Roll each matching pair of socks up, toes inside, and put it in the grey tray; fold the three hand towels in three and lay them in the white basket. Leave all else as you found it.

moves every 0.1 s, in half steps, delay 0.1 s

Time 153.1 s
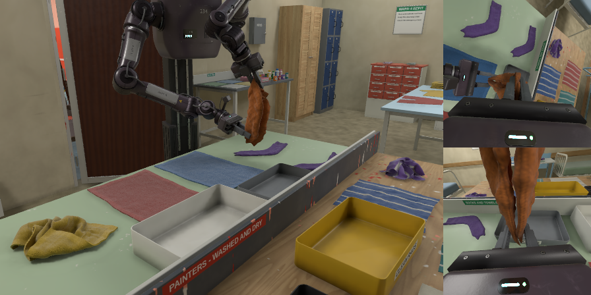C518 R526598571580538454450500414024e400546591 L532553572549584524584463460009e522457616

R500498503500500500496
hold
R500498503499500502496
hold
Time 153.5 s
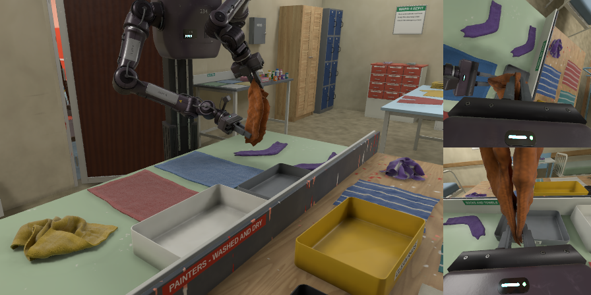C518 R526598571580538454450500414016e400546591 L532553572549584524584463460009e522457616

R500498503498500499496
hold
R500500503500500500497
hold
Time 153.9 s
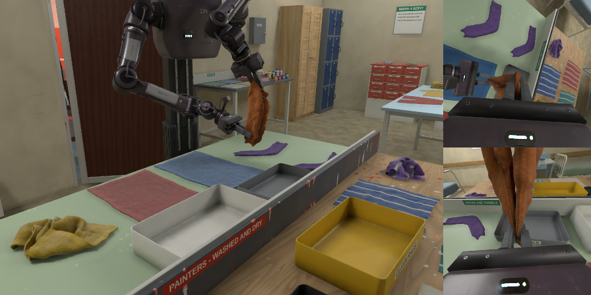C518 R526598571580537453450500414008e400546591 L532553572549584524584463460009e522457616

R500498503500500500497
hold
hold
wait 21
R499500502505502496500 L501500506
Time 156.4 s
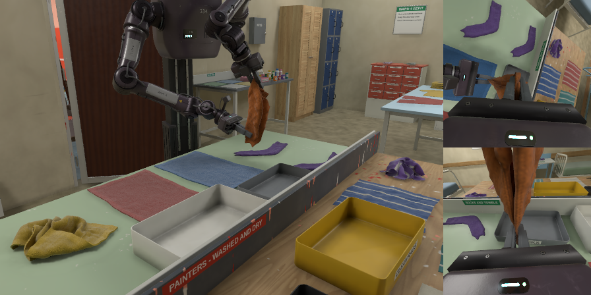C518 R526598571580537453450500414004e400546591 L532553572549584524584463460009e522457616

R497500500510506493500 L503502510497500500500e500494503
R499498502518510488500 L504504515496502502500e505486506
R500496503523512485500 L506504519498502503500e514486508
R500498503527512483500 L506506519496502502500e520492507
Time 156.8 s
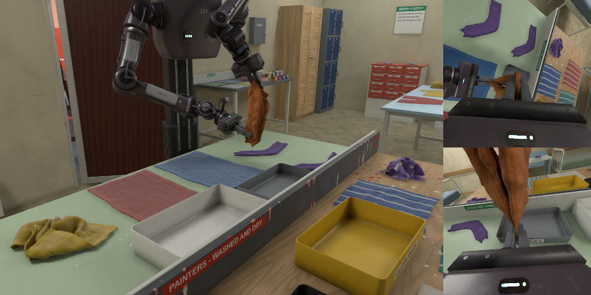C518 R526598571580537453446513417004e399547592 L533553574548585522584463460009e523454617

R500500503527512483500 L506508519495502504500e526494509
R500500503530514482500 L506508519495502504500e523494509
R500498503530514482500 L506508519495500504500
R499498504528514481500 L504508518495502504500
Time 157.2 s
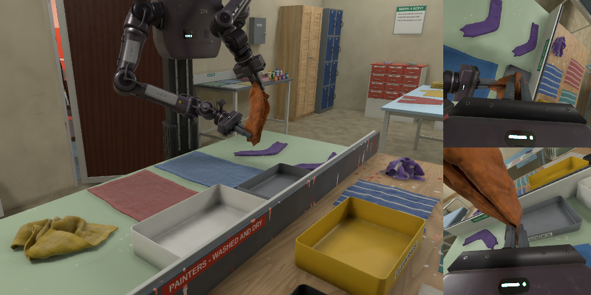C518 R526598571580537453441538428004e398549595 L534555577546587519584464460009e528452619

R499496502528514481500 L502506518496502502500
R499498502528514481500 L502508518496502502500
R500498503528514481500 L503508517495502504500
R500500503530512482500 L505508516496502505500
